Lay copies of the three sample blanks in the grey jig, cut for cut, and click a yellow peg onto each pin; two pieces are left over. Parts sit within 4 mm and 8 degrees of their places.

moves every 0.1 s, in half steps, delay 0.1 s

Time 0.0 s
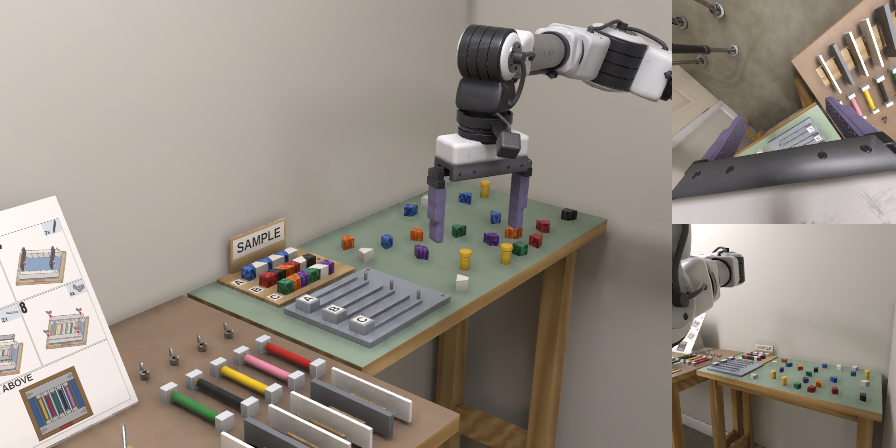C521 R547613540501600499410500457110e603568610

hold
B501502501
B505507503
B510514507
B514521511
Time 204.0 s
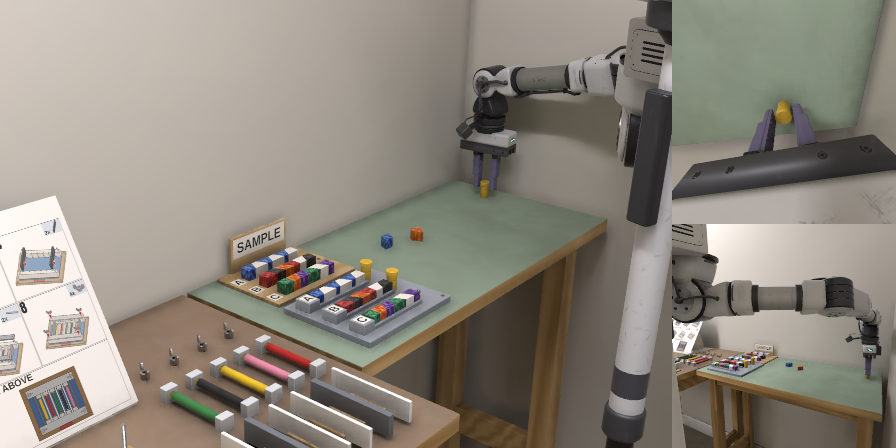C521 R582668747499600500417500556025e637590677

R500500500500500500497
hold
R500498500
R500488500
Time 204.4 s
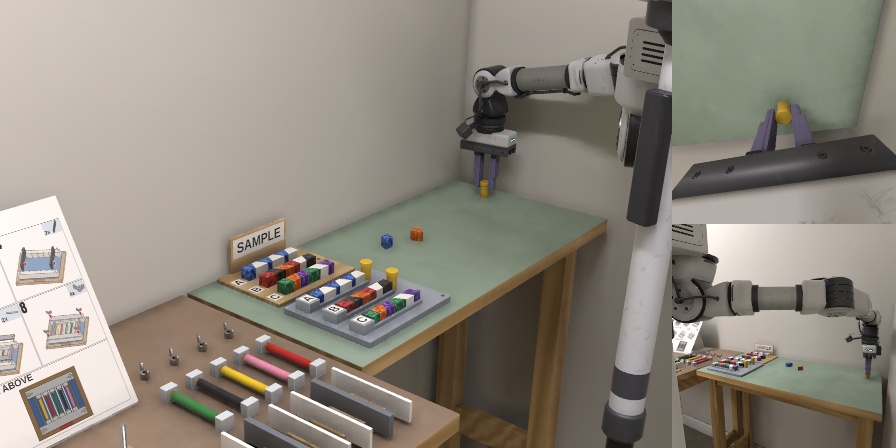C521 R582668747499600500417500556021e637590677

R500476500
R498462495
R496452486
R487446465
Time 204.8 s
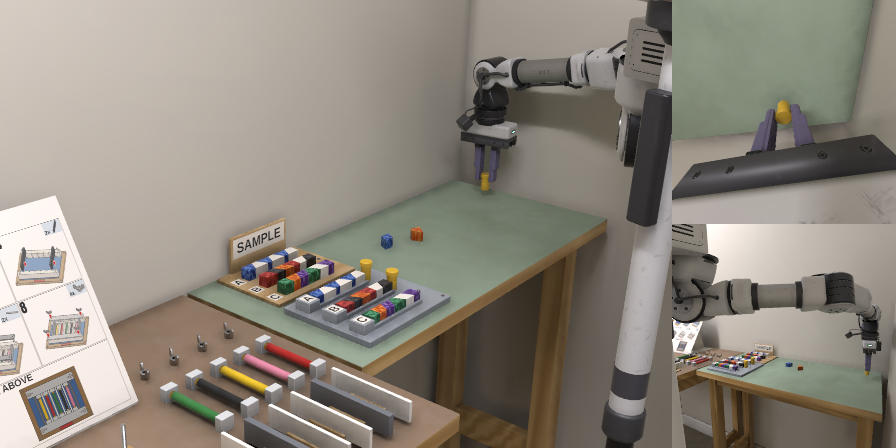C521 R581662746500600500417500556021e637587677

R480450441500502500500
R471464413
R463478390498502499500
R457490375497502501500
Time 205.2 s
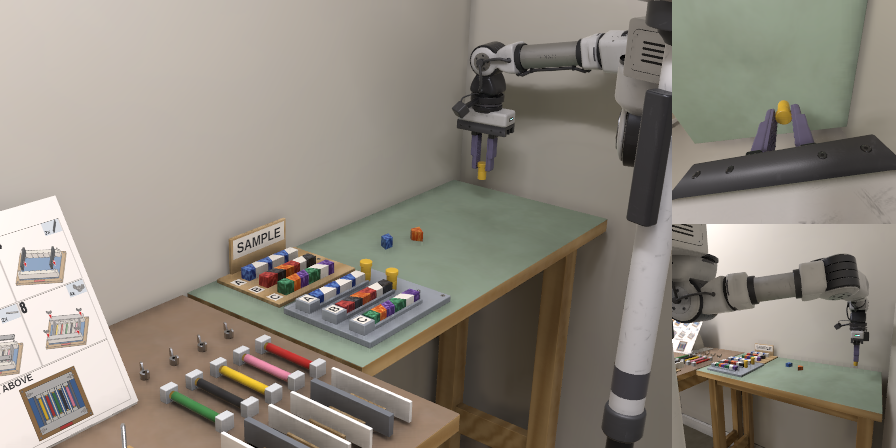C521 R577652732500600501418499557021e644579674

R456498370499504502500
R455502367
R453500366498504499500
R453500366
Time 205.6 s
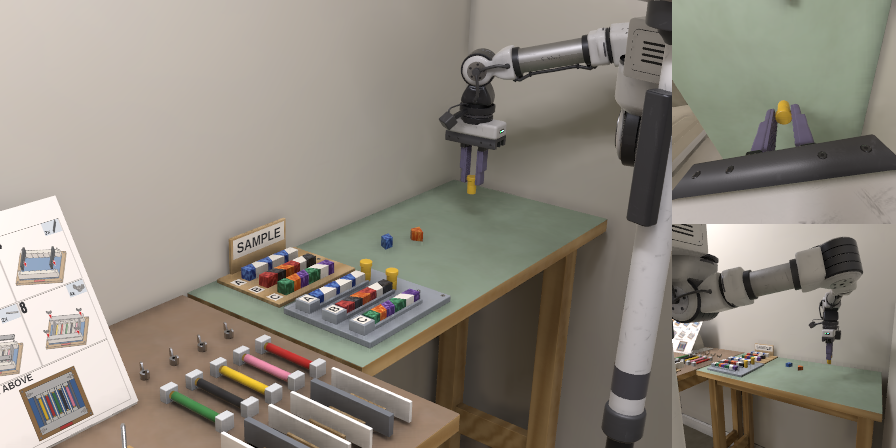C521 R569652708499600501419499558021e650573671

R452500365497502501500
R452502365499502502500
R453500366499504502500
R454500365
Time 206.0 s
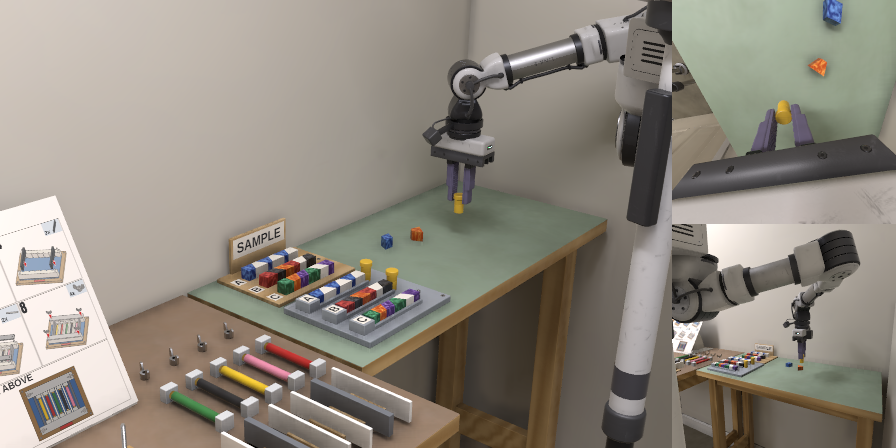C521 R558652677500600501420499560021e646568671

R453500366
R453500366498502499500
R455500367498504499500
R455500367
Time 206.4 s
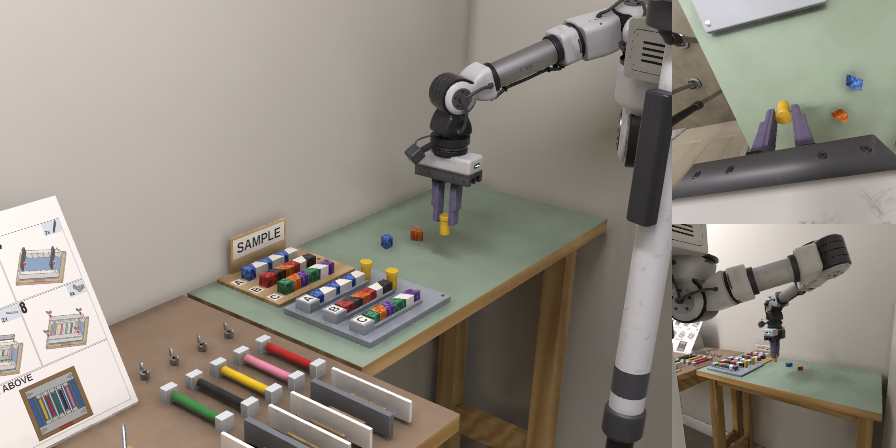C521 R550652652500600500421500562021e633565674

R454500369499502502500
R456500377499502502500
R463500390
R472500415499502502500
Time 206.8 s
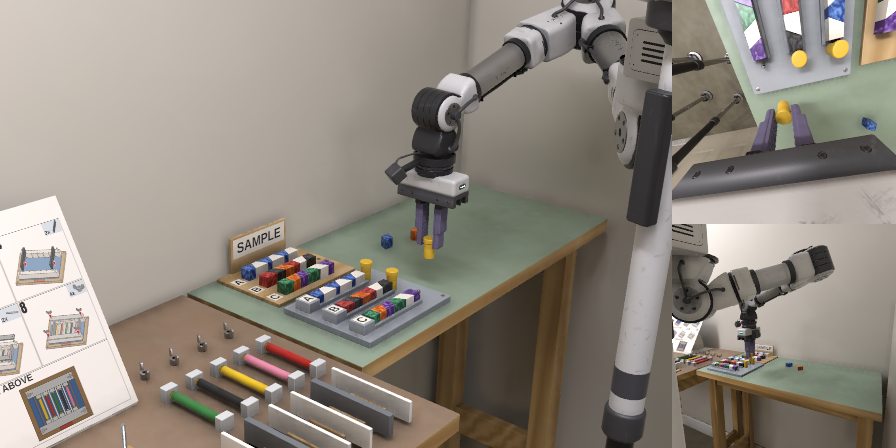C521 R539652621500600500423500563021e610564674

R479502440
R489502466
R494504485498500499500
R499506497
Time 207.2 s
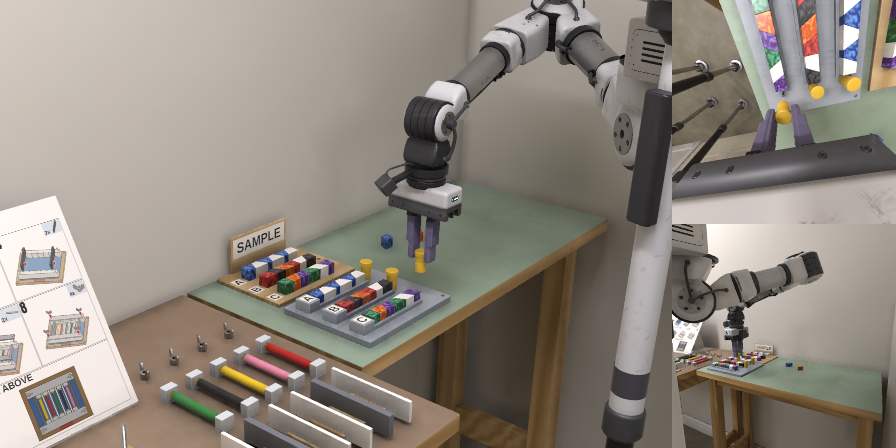C521 R536652610499600500423499564021e596565672

R500506500
R500506500
R500506500
hold
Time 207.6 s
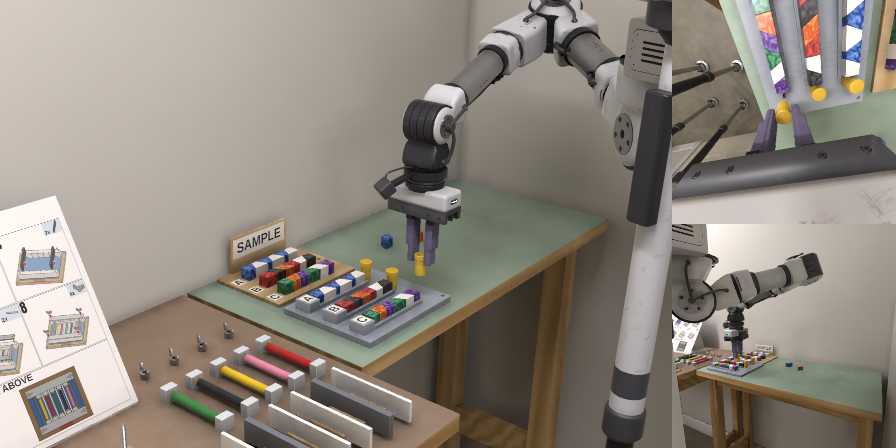C521 R536653610500600500423500564021e595565672

hold
R500500500
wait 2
R500510500502500501500
R502518501
R500524500
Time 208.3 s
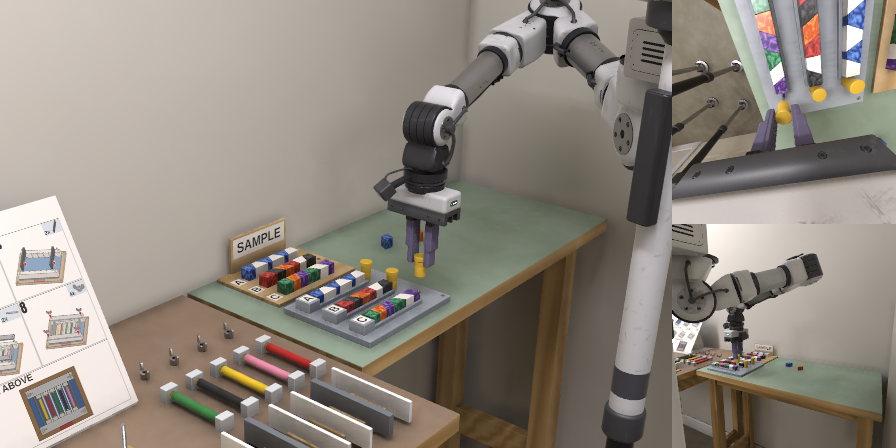C521 R536654610499600500423500564021e595566672

R500524500
R500520500
R500512500
R498506499
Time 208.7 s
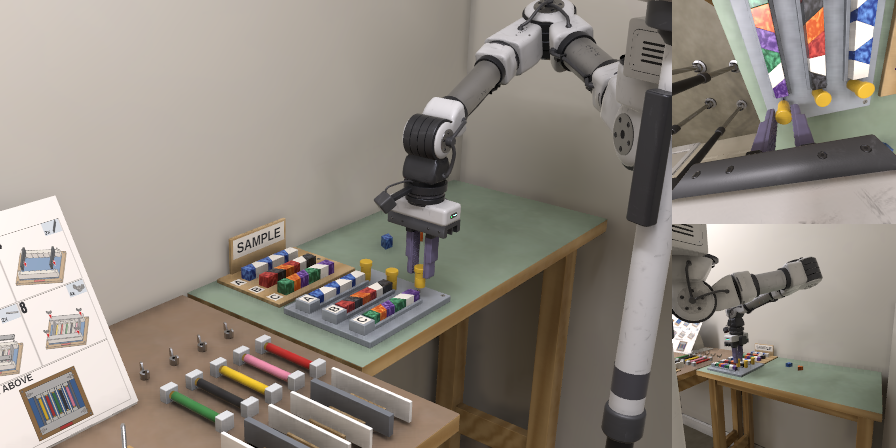C521 R536659610499600501423499564021e593568673

hold
hold
hold
R500502500
R499506502
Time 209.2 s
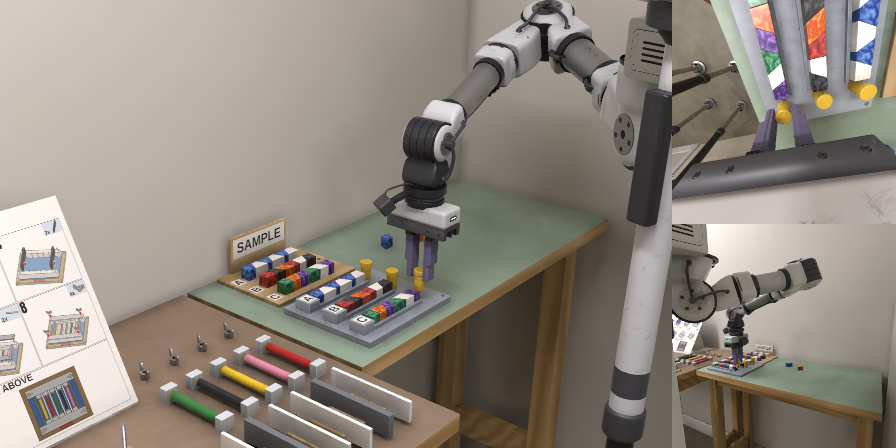C521 R536660610499600500423499564021e593569673

R499508502
R500506500
hold
R500502500
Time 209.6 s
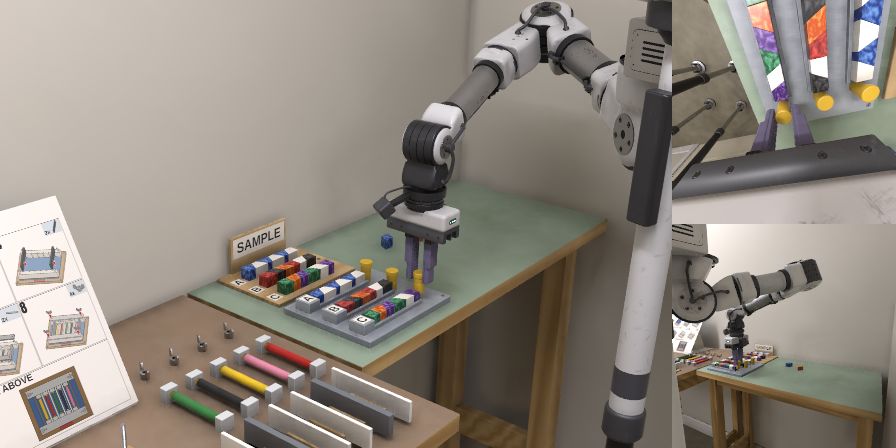C521 R535661610499600500423499564021e593570673

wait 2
R500504500499500502495
R501510498
R503514499
R502518501
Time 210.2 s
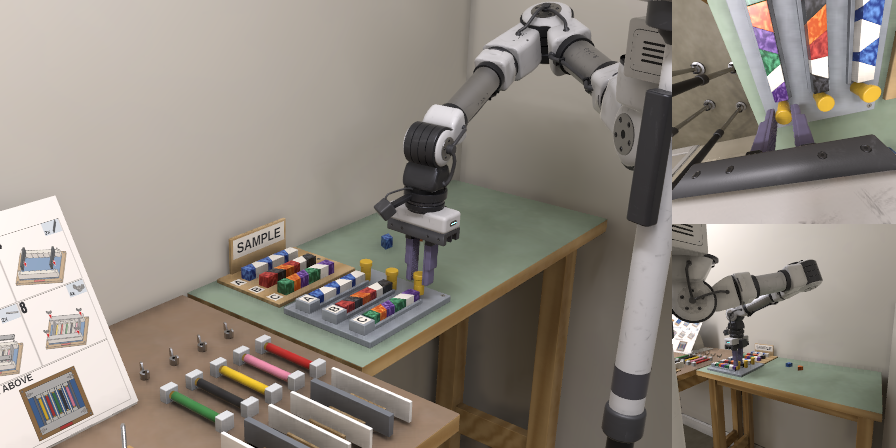C521 R535662610498600500423499564021e593570673

R502518501501500498500
R500520500501500498504
R500522500
R502520501
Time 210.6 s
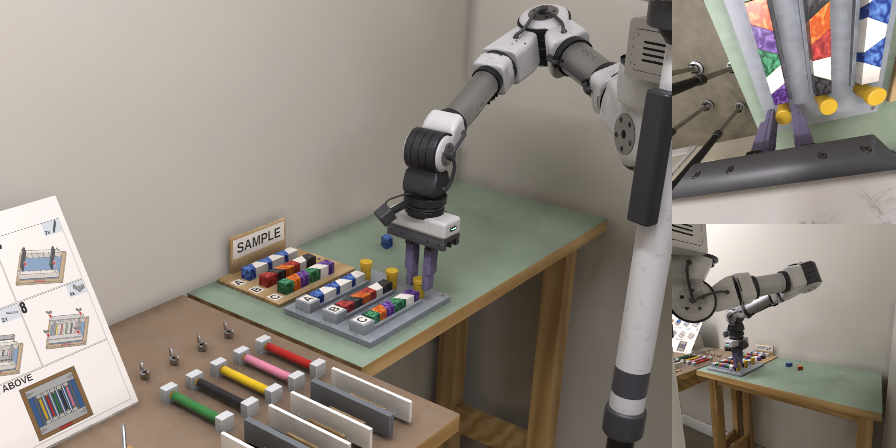C521 R535665610498600501423498564020e592571673

hold
hold
R502510501
R503502499
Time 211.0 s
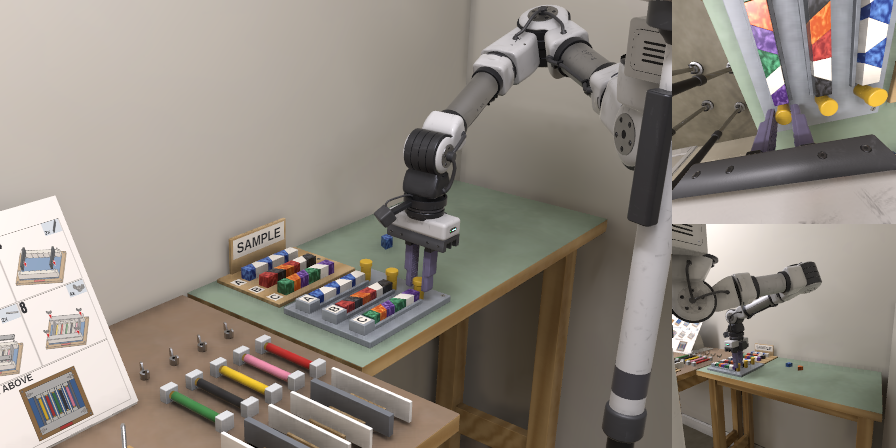C521 R535665610498600501423498564020e592572673

R503500499
R502498501
hold
hold
R500500500500500500500
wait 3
R500500500500500500515
R502498501
hold
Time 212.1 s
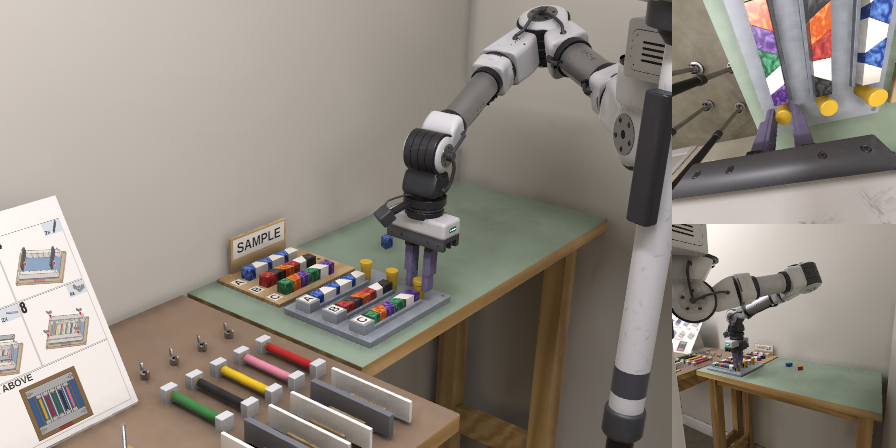C521 R535665610498600500423498564020e592572673

hold
hold
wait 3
R500498500
R500494500
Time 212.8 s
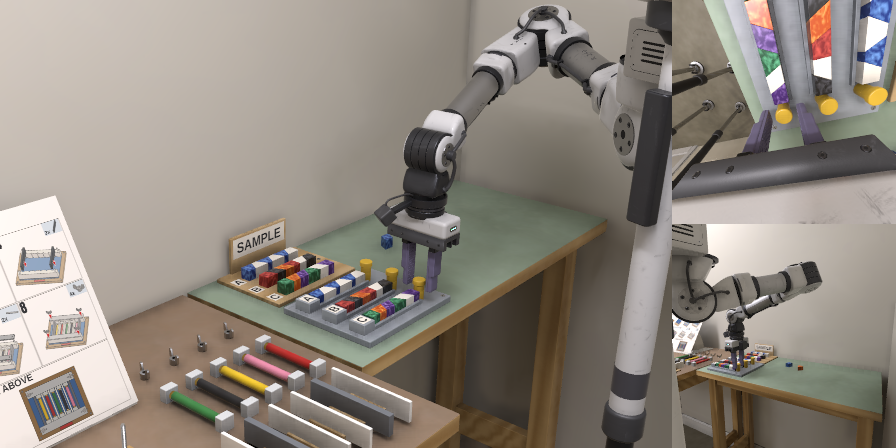C521 R536664610498600500423498564035e592571673

R500482500
R498468499500500500540
R491450495501500498540
R479434493501500498540
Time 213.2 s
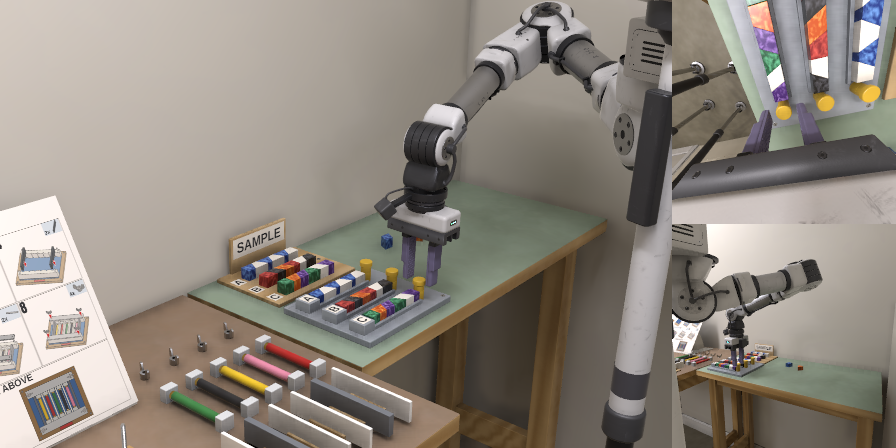C521 R535661610498600500423498564035e593569673

R462418486500500500535
R444408480e472496489
R430404474e453506485
R423408473499502497500
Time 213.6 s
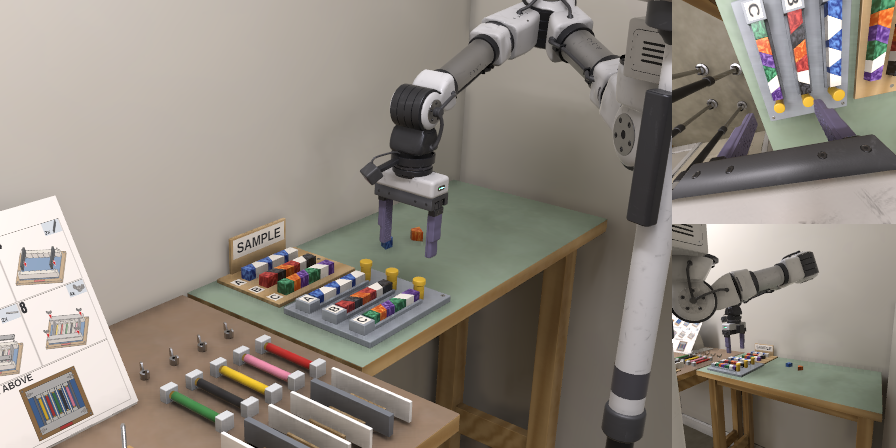C521 R530647608498600501423498564080e590564670

R426418472
R437432474e447494473
R453452481e459514484
R469470490e473516492
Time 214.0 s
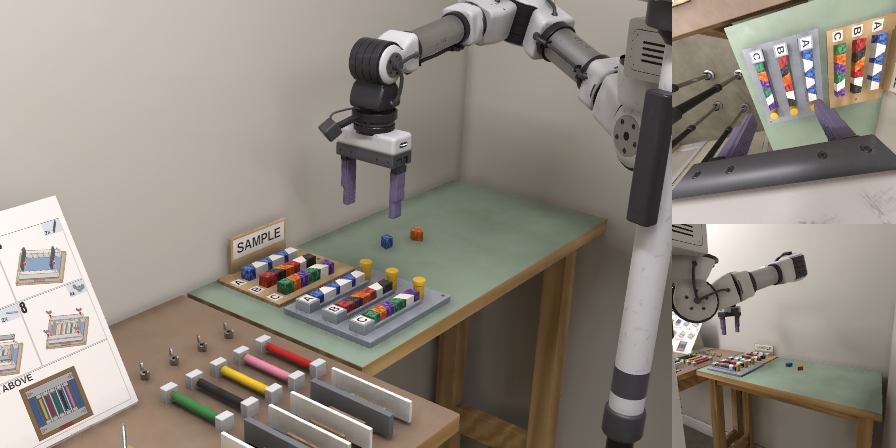C521 R513626602500600500423500564080e579562664

R484484496
hold
R500498500
R500500500
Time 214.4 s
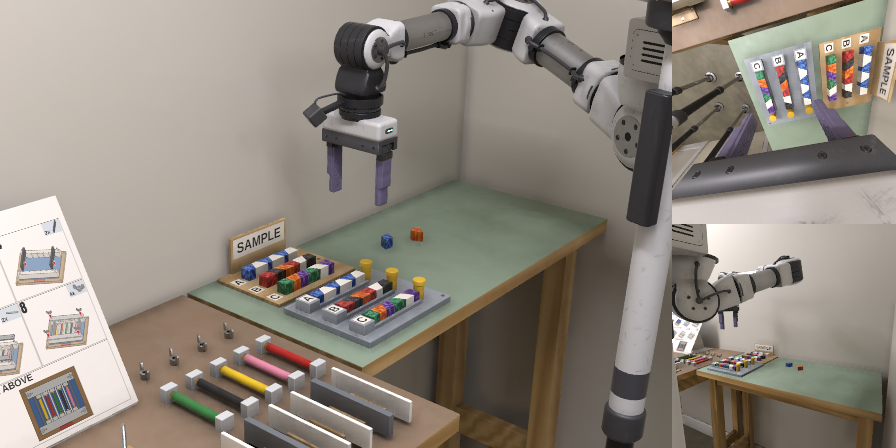C521 R509622600500600500423500564080e575563663

hold
hold
hold
hold
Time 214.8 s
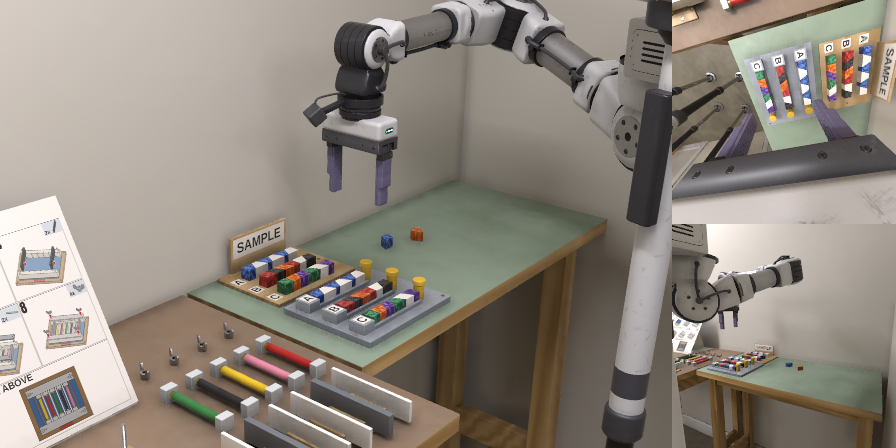C521 R509622600500600500423500564080e575563663

hold
hold
hold
hold
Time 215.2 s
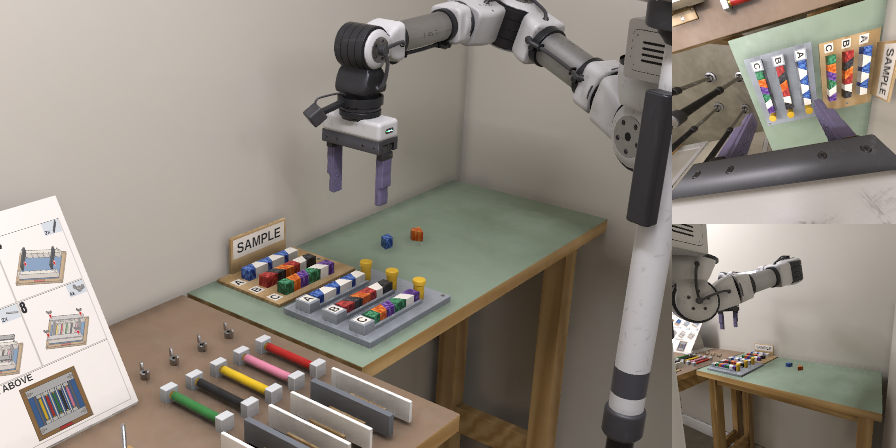C521 R509622600500600500423500564080e575563663

done
